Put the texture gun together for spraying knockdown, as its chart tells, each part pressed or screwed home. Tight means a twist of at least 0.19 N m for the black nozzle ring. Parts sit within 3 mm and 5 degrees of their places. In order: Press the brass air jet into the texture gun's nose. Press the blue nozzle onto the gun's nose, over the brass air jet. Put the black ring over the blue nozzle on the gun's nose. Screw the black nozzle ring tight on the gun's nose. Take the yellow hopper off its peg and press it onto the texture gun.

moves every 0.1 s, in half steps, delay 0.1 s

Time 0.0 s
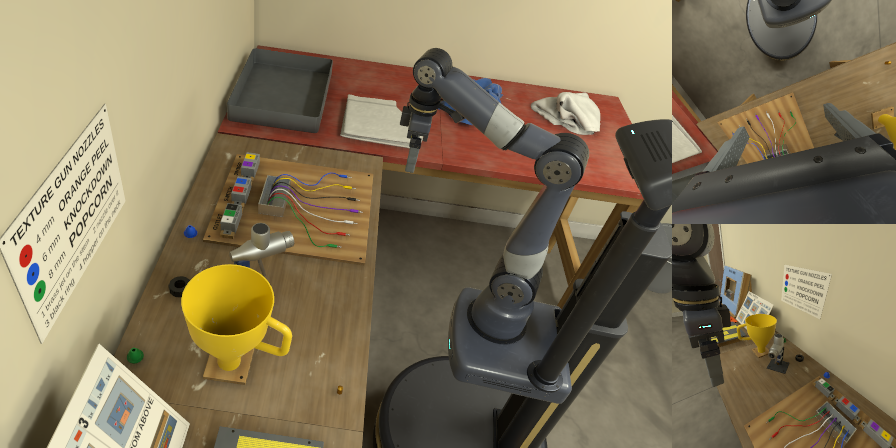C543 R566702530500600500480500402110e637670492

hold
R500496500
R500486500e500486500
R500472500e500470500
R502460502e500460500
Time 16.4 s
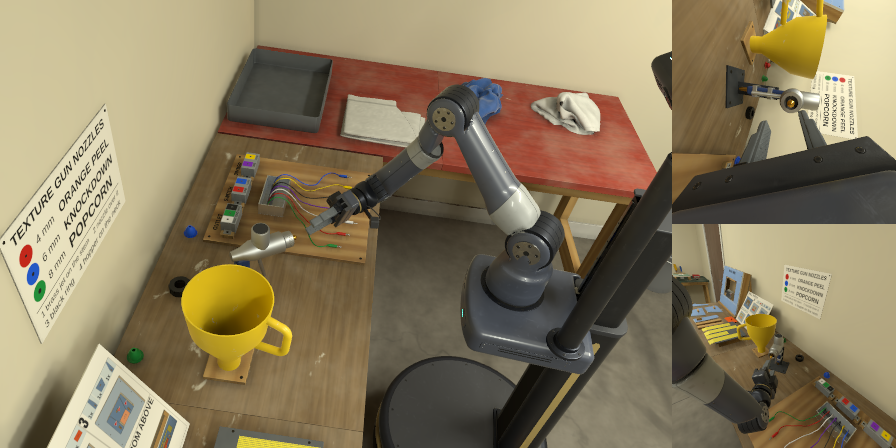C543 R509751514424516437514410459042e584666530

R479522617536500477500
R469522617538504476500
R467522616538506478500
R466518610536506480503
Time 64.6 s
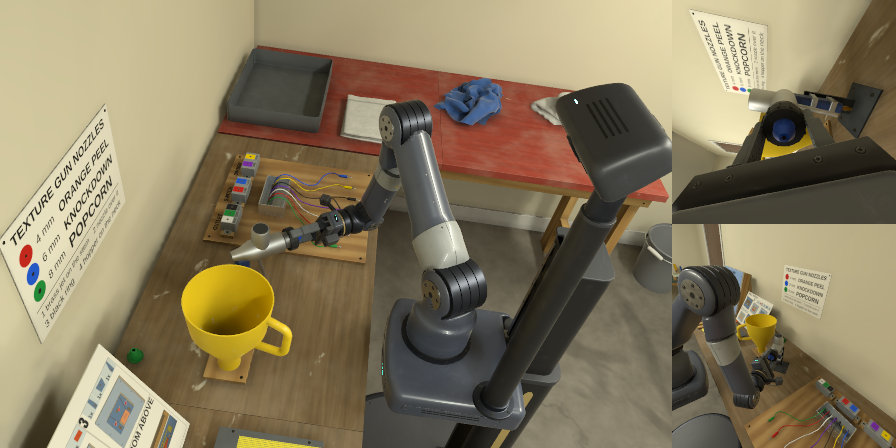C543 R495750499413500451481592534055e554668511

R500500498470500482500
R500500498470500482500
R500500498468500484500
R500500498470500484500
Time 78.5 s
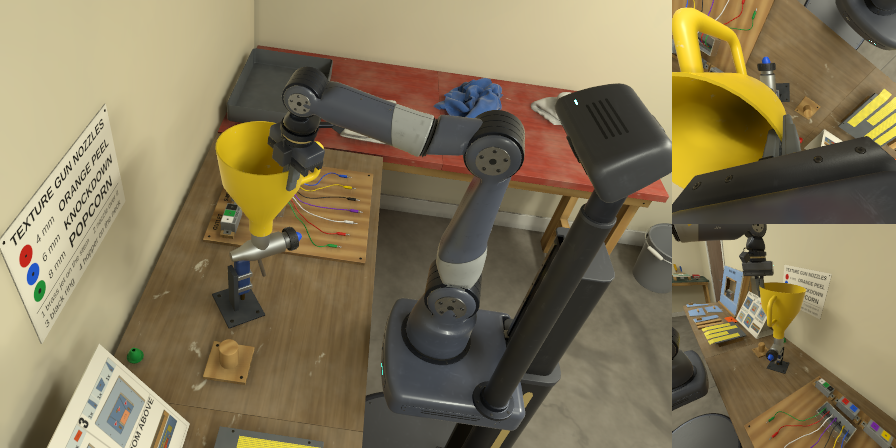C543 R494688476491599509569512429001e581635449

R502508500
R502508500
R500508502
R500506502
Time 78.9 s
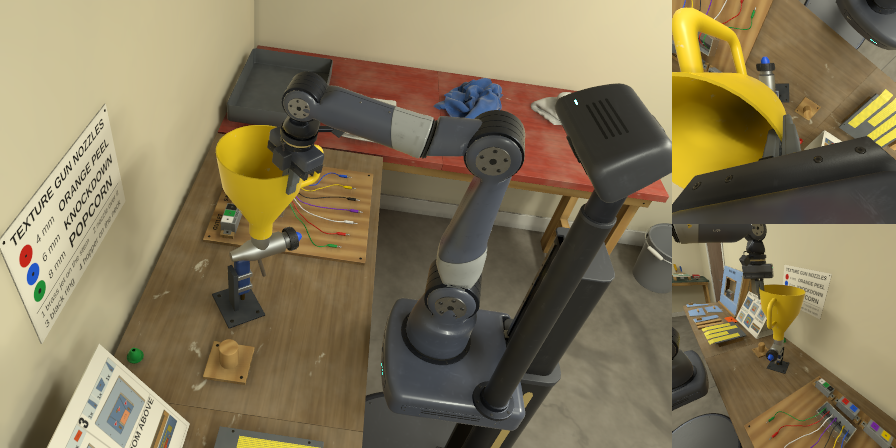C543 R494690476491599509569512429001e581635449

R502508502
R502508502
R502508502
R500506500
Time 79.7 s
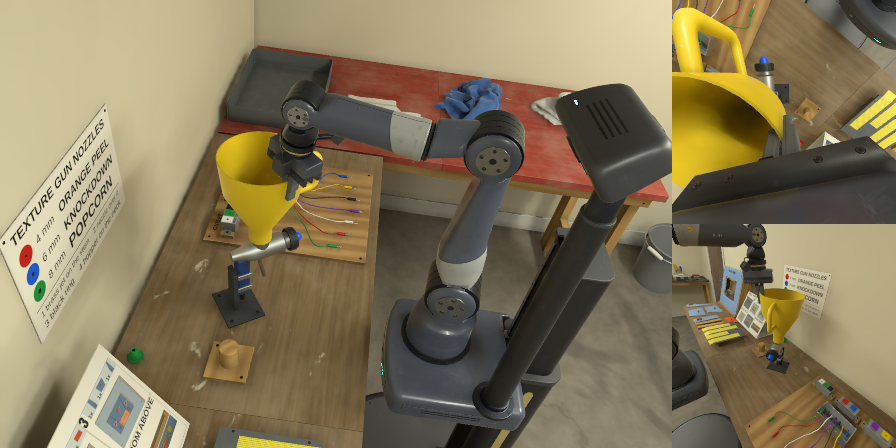C543 R494695476491599509569512429001e581635449

R502498502502500502500
hold
hold
R500500500
R500504500
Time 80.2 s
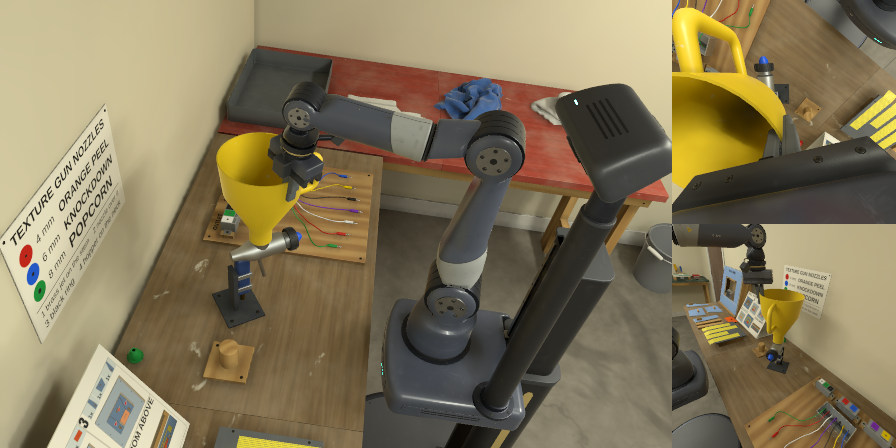C543 R494695476491599508569512429001e581635449

R500508502
R500510502
R500514502
R500518504
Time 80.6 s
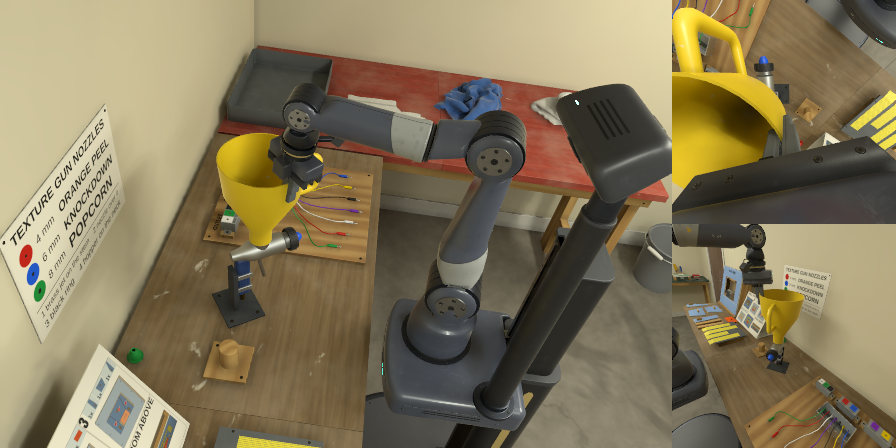C543 R494696475491599509569513429001e581634449

R498520504
R498518504
R498522504
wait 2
R498512504
R498502504
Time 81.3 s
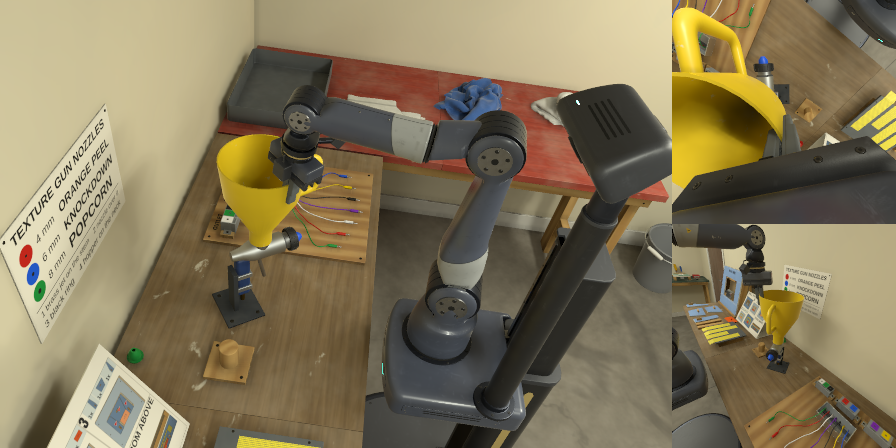C543 R495697475491599509569513429001e581635449

R500494504
R500490502
R502490502
hold
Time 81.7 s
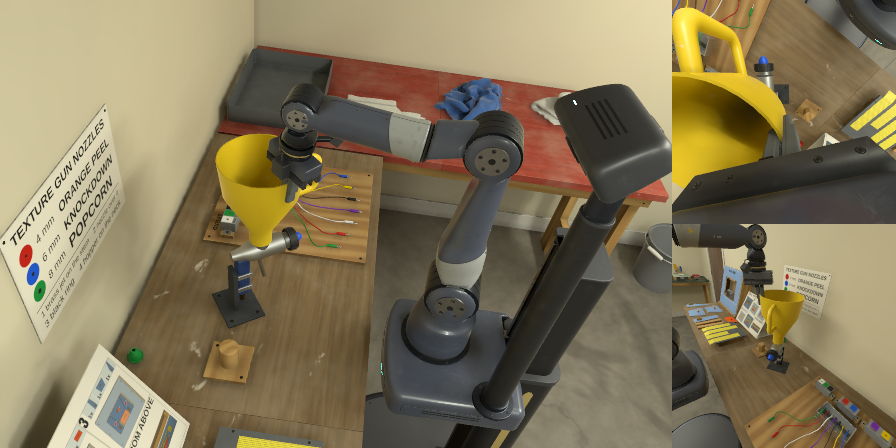C543 R494696475492599509569512429001e581635449

hold
R502498500502500502500
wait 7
R502500500500500500519
hold
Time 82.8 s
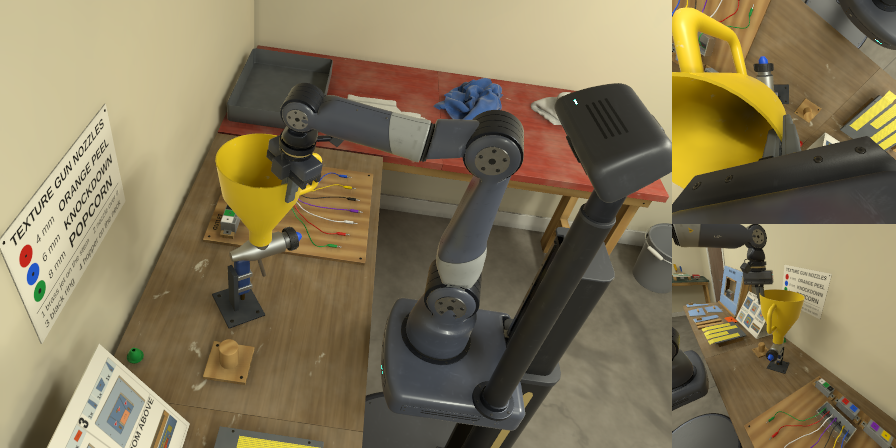C543 R494696475492599509569512429001e580635449

hold
hold
R500496500500500500507
R502484502500500502500
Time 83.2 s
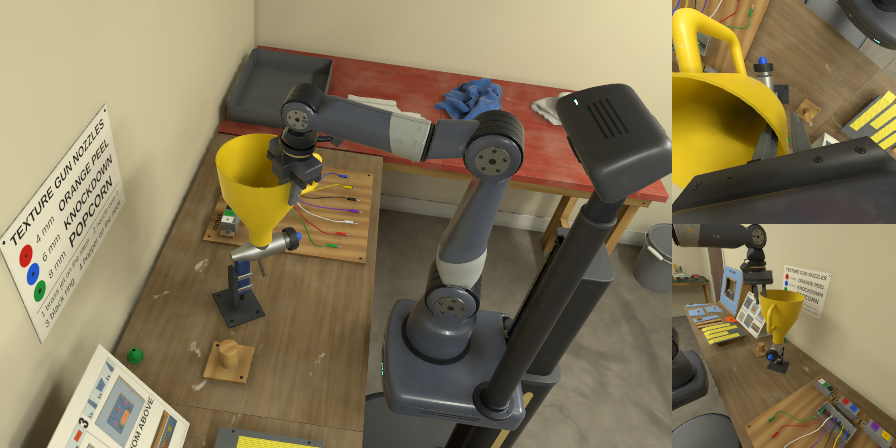C543 R494696475492599509569512429020e580635449

R504468502500500502515
R506452498
R508442492500500500522
R520440482
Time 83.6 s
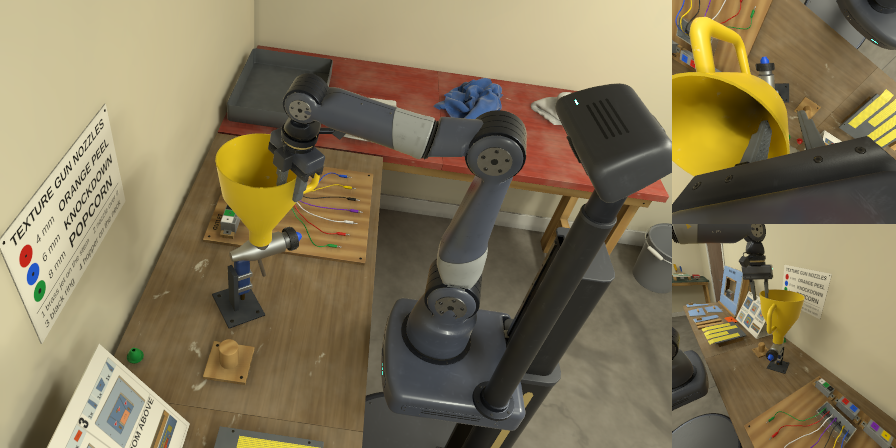C543 R495690475491599509569513429042e581635449

R532444470500498500523
R548454454
R558464444500500500518
R560474444
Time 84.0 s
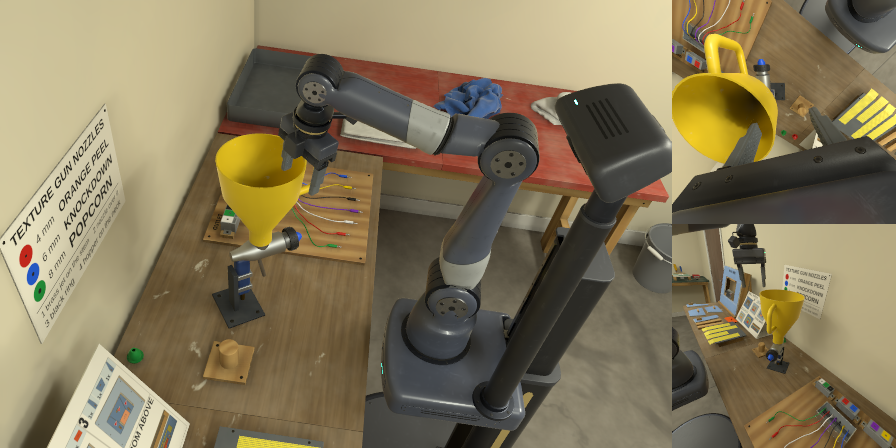C543 R501678469491599509570513429074e588635448

R554480450498500500505
R540488464
R526494480
R510496492
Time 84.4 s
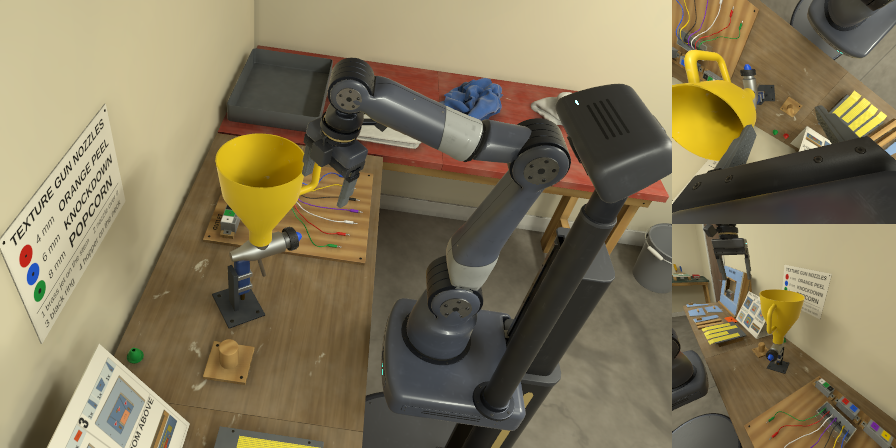C543 R512673458490599509569513429088e599636447

hold
hold
hold
hold
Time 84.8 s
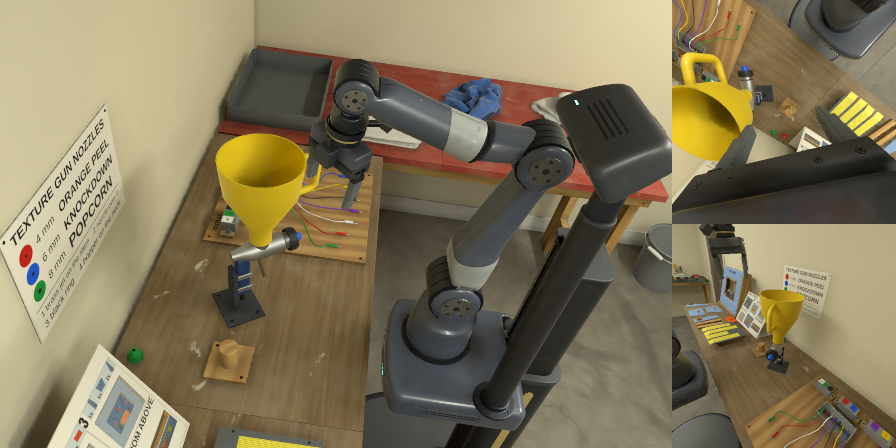C543 R514673457490599508569513429088e600636447

hold
R498500500
hold
hold
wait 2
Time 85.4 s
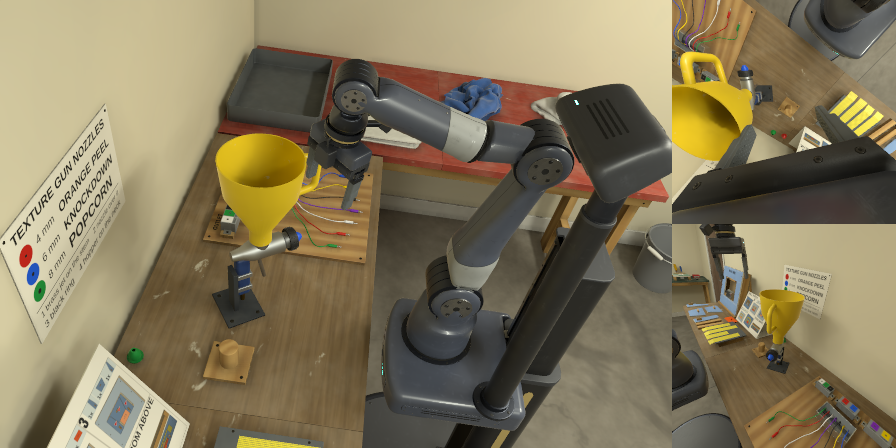C543 R513673457490599508569513429088e600636447

hold
hold
hold
hold
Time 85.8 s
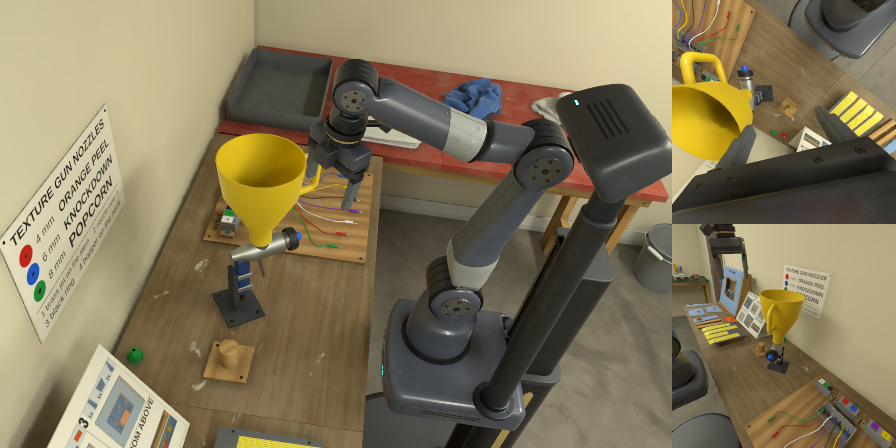C543 R513673457490599508569513429088e600636447

hold
hold
hold
hold
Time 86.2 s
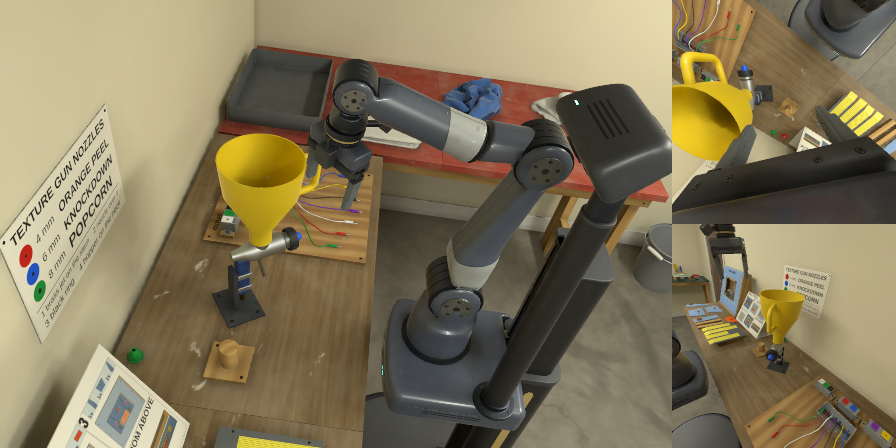C543 R513673457490599508569513429088e600636447

done
